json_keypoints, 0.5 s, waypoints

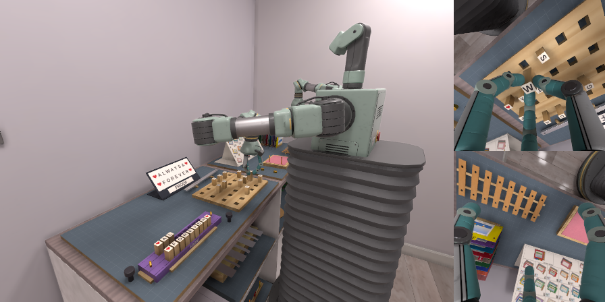R 471 -643 278, 0 0 -100, 0 100 0, 142, tips 0 -82 147, 71 41 147, -71 41 147. L 372 115 126, 1 0 -100, -3 100 0, 16, tips 0 14 146, 15 -8 146, -15 -8 146. Base. Camera -131 872 492, 62 -73 -28, -77 -64 -2
{"right": {"points": [471.3, -643.4, 398.4, 471.1, -724.4, 278.3, 471.4, -562.3, 278.5], "thumb": [0.0, -81.9, 146.7], "index": [70.8, 40.8, 146.7], "middle": [-70.7, 40.8, 146.7]}, "left": {"points": [371.3, 114.3, 246.3, 371.9, 132.5, 126.4, 373.0, 96.7, 126.3], "thumb": [0.0, 13.9, 146.1], "index": [14.9, -8.1, 146.1], "middle": [-14.9, -7.9, 146.2]}, "base": [0.0, 0.0, 0.000]}

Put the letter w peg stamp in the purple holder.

{"right": {"points": [470.3, -644.0, 398.6, 470.8, -724.2, 278.0, 471.5, -562.1, 279.2], "thumb": [0.0, -81.8, 146.7], "index": [70.7, 40.8, 146.8], "middle": [-70.7, 40.8, 146.8]}, "left": {"points": [368.6, 236.6, 263.2, 377.1, 245.4, 143.3, 361.6, 231.1, 143.0], "thumb": [0.0, 9.6, 144.1], "index": [7.0, -4.2, 142.2], "middle": [-6.6, -3.8, 142.4]}, "base": [0.0, -0.4, 0.000]}
